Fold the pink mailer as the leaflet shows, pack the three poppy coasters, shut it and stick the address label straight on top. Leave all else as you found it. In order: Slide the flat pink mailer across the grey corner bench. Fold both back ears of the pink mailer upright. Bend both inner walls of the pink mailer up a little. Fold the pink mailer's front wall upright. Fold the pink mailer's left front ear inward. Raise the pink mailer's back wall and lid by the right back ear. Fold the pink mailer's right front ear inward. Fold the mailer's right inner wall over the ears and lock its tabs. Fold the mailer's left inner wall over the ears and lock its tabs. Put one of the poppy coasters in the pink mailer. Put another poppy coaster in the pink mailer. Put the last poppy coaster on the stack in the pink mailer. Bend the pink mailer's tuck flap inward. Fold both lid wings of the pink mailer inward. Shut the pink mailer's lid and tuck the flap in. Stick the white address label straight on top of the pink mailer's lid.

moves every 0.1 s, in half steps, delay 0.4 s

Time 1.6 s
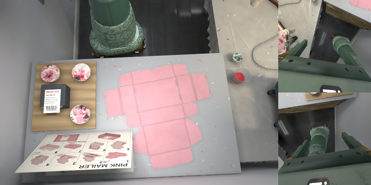C575 R415701403500600501401501484110e391652470 L592675426500600499401500485110e577610496

hold
B501501500
B503502500
R500500500 L500500500 B506504500
B510507501
B514510501
B517512501
B519514501
B521515501
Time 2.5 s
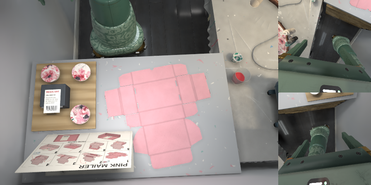C575 R416701402501600500401501484110e392652469 L594674425500600499401500485110e578610495

B524517501
B526519502
B528520502
B529521501
B530522501
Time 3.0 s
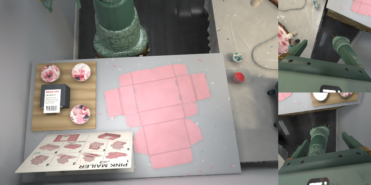C575 R426701391501600501401501484110e403652458 L604674415500600499401500484110e589610485

B531522502
B532522502
B532523502
B532523502
B531522502
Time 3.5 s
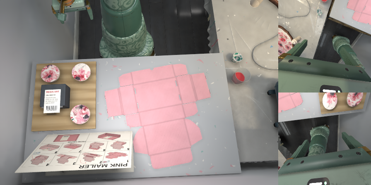C575 R441701377500600501401501483110e417652444 L619675402500600499401500484110e603610473

B530521502
B529520501
B527519501
B524518501
B522516502
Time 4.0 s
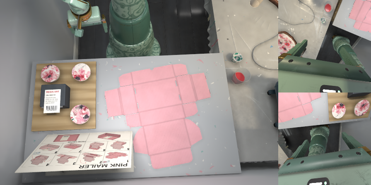C575 R457701362500600501402501482110e432652429 L634675388500600499401500483110e617610459

B520514501
B518512501
B515511501
B511509501
B508506500
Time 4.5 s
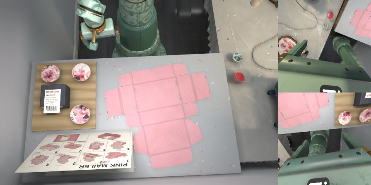C575 R469701351500600501402500482110e443652418 L646675378500600499402500482110e629610448

B505503500
hold
hold
hold
hold
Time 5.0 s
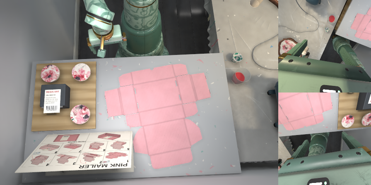C575 R474701346500600501402500482110e448652413 L651675373500600499402500482110e633610444

hold
R505482465497500500460 L463498460497500500460
R508466432496500499460 L421496422496500499460
R508460417494500498460 L402494402494500498460
R506460415494500498460 L403494400494500498460
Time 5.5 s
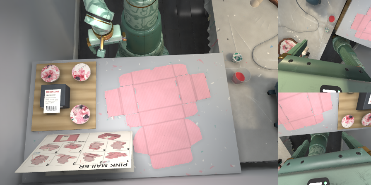C575 R473701346500600501402501482110e448652413 L651675374500600499402500482110e634610444

R508458417493500499460 L407494405496500499460
R509456421493500499460 L409494409494500501470
R511458422493500499500 L406494410493500499500
R509458421493500499500 L406494410493500499500
R506458418493500499460 L405494407494500498500
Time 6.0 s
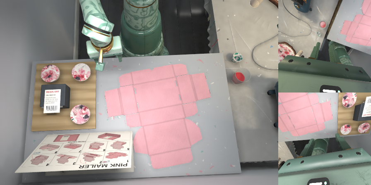C575 R475691325501600496402501482070e453646396 L627674350501600495402500482018e625618425

R506458418494500498470 L407494405494500498500
R508458419492500497500 L405494407493500499500
R509458421491500498500 L409494409493500499500
R509458421493500499500 L409494409493500499500
R509460425493500499500 L415494414491500498500
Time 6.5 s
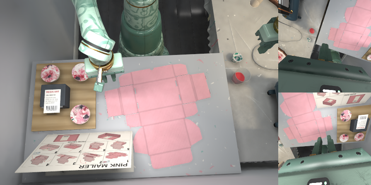C575 R478681306502600491402500481004e455637381 L605672328502600491402500482000e612621407

R505474453 L446496446
L482498483
hold
hold
hold
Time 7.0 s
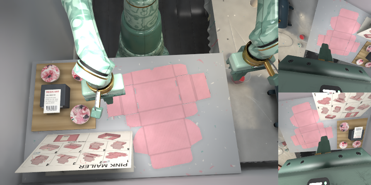C575 R480671285503599485402500481000e457618363 L581671304503599485402500482000e588613385

L498500499
R497502498
R496500499
hold
hold
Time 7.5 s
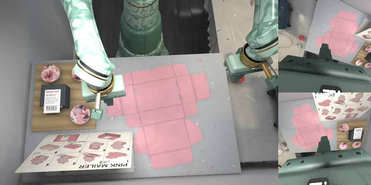C575 R480671284503599485402500481000e458616362 L580671303503599484402500482000e585612384

hold
hold
R500502500 L499502502
R500506500e498506499 L499506502e496508499
R502510501e500514500 L500512500e493516499
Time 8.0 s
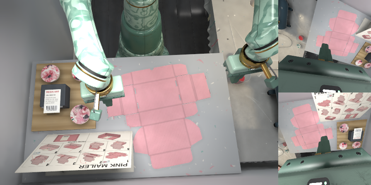C575 R480671284503599485402500481000e457615362 L580671303503599484402500482000e585612384

R500518503e502524501 L500520503e493524499
R499526502e503530502 L499526502e496530499
R500534500e503536500 L500532500e496536499
R500540500e503542500 L500538500e496542499
R500544500e504544501 L499544502e496544499
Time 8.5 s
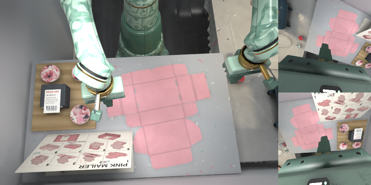C575 R480674284503599485402500481000e458618362 L580674303503599485402500482000e584615384

R499550502e504544501 L499550502e493544499
R502546501e502542501 L499546502e493542499
R502540501e502542501 L499540502e497542500
R500538500e502542501 L502540501e498542499
R499540502e502542501 L502542501e498542499
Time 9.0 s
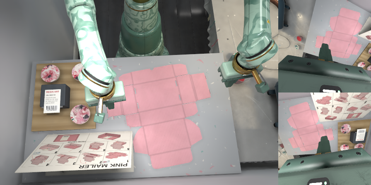C575 R480685284503599485402500481000e458629362 L580685303503599485402500482000e583626384

R499538502e502542501 L499538502e498542499
R500538500e502542501 L499536502e498540499
R500538500e502542501 L499538502e498542499
R499540502e502544501 L500540500e498542499
R499540502e502544501 L500540500e498542499
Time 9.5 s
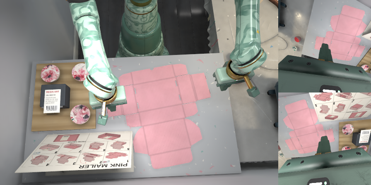C575 R480697284503599485402500481000e459640362 L580697303503599485402500482000e583638384

R502538501e502542501 L500538500e498542499
R502538501e500542500 L499538502e498544499
R499538502e502544501 L499538502e500544500
R499538502e502544501 L500538503e500544500
R500538500e503542500 L502538501e498542499
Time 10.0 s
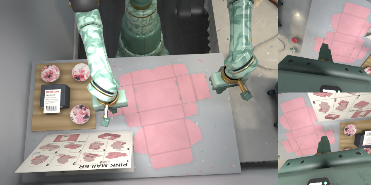C575 R480706284503599485402500481000e459649362 L580707303503599485402500482000e582647384

R500540500e503542500 L500538500e498542499
R500540500e502544501 L499538502e498542499
R500538503e502544501 L499540502e500544500
R500538503e502544501 L499540502e498542499
R500536500e503542500 L499536502e501542498
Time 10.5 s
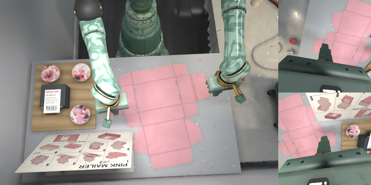C575 R480718284503599485402500481000e460663362 L580718303503599485402500482000e582661384

R500538500e501544498 L499538502e501544498
R500538500e503546500 L502540501e501544498
R499538502e503546500 L502538501e500544497
R502536501e503546500 L499536502e500544497
R502540501e503546500 L499538502500500500500e498546499
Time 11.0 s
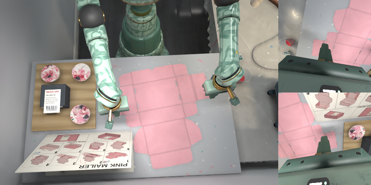C575 R480729284503599485402500481000e460674362 L580729303503599485402500482000e582673384

R499538502e503546500 L500538500e500546497
R499538502e503546500 L500538500e501546498
R500536500e503546500 L499536502e501546498
R500536500e503546500 L500536503e501546498
R499540502e504548501 L500540503e501546498
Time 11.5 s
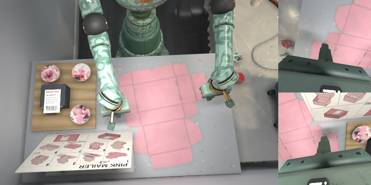C575 R480740284503599485402500481000e461687362 L580740303503599485402500481000e582685384

R499540502e504548501 L500538500e501546498
R500538503e506548499 L500538500e500548497
R502538501e506548499 L499538502e498548499
R500538500e506546499 L499538502e498548499
R500534500e507546501 L500534500e500546497
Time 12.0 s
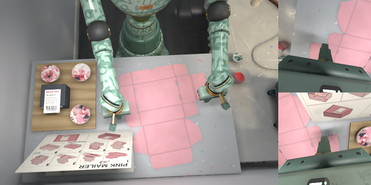C575 R480750284503599485402500481000e462699363 L580750303503599485402500481000e583698384

R500534500e508548499 L500534500e500548497
R499532502e510550500 L499532502e500550497
R499526502e511546499 L499526502e500548497
R502518501e510532500 L499518502e498536499
R502510501e508518499 L502512501e496520499
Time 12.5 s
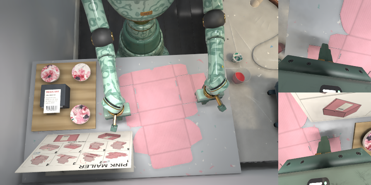C575 R480760284503599485402500481000e464712363 L580760303503599485402500482000e583711384

Re507506501 L502504501
hold
L499500502
hold
hold
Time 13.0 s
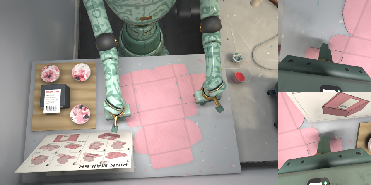C575 R480764284503599485402500481000e466719363 L580765303503599485402500481000e582719383

hold
Re488502498
Re474504494
R497500500e467502494
Re466500491
R502518497 L502514497
R505542491500498500500 L503532490500498500500
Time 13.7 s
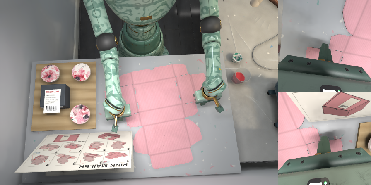C575 R480764284503599485402500481000e464720362 L580765303503599485402500481000e582719384

R503548490 L503538490
R502540494498498499500 L502534494
R512524502 L490520497
R523510506 L477506497
R523502506 L476502499
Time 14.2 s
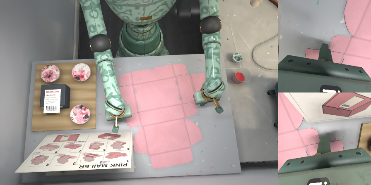C575 R481769283502599485402500481000e459719360 L581768302503599485402500481000e582718383

L486502499500500500500
R506496502 L493496499
R505486504 L494488501
R509484515501502498500 L498484506499502502500
R512490533501504498500 L505488517499504502500
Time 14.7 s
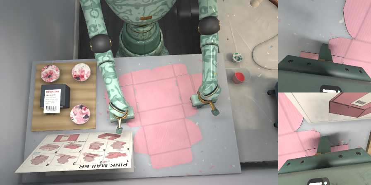C575 R484774283503599484402500480000e460718360 L578773301503599485402500481000e580717381

R517496552501506498500e503542541 L510494526500508503500
R519498563498508499500 L514498534500510503500
R521500570498510499500 L516498538500510503500
R521500576501510498500e513544561 L517498539499510502500
R521500576501510498500 L517500539499510502500
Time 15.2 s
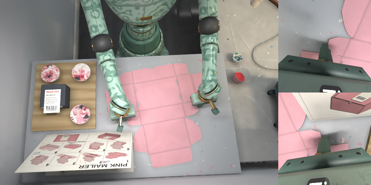C575 R485772287502599485402499482000e461724365 L579770303504599485402501482000e582720384

R521500570501510498500 L514500540500510503500
R521500563501508498500 L514500534502510501500
R518500555501506498500 L510498529502508501500
R515488535501504498500 L501488518500506503500
R515474517e516498505 L491474508
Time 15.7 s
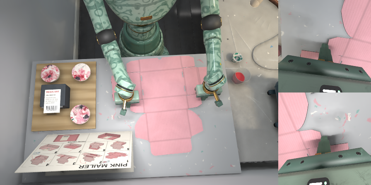C575 R489772306501599483400499491000e465735382 L584770313502599484400501491000e587727394

R519464505e510492490 L482466501
R523464503e516490490 L476464499
R522472502e515492494 L476472499
R516486502e505496494 L483486499
R496506499e484504498 L504508501
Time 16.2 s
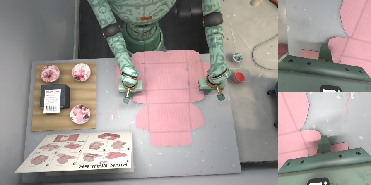C575 R493769315499599484400499496000e469737387 L586767318502599484400501496000e589729397

R473528499 L524528501
R466542498 L532542502
R473544499 L526546503
R486532502 L513532503
R494514501 L506512502
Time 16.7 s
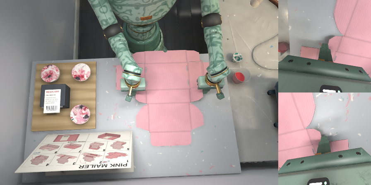C575 R494765315500599484400499495000e467737386 L585764318501599484400501497000e589729396

hold
R500498500
hold
hold
hold
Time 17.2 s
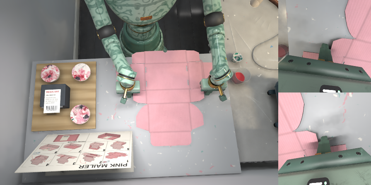C575 R489774315500599484400500495000e461739387 L589771318501599484400500497000e591729398

R502498501 L499500502
R503496502
L499498502
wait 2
R509504502500502500500 L488504498
R519504502 L478504498
R523486500501500496500 L476486499500500503500
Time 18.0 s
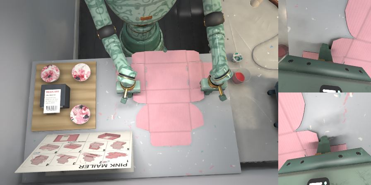C575 R490773315500599484400500495000e462739387 L589771318501599484400500497000e591729398

R520466501500500490500 L480466499501502508500
R526460503501498483500 L473460499499504517500
R532464502500496477500 L468464498498504522500
R537466501501496473500e511496499 L463466499499504527500
R542470502501494470500 L458470498499504533500
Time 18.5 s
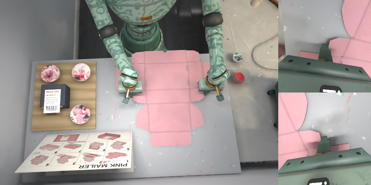C575 R493771315502599485400501496000e465738387 L586770318500599484400499497000e589729397

R547478502501494467500e495500496 L454476497499504533500
R549486503501494467500e484502495 L450484499498506532500
R549496503501496473500e487502497 L447494499499504527500
R552504503501496480500 L447504499501502521500
R552514503502498488500 L447514499500502513500
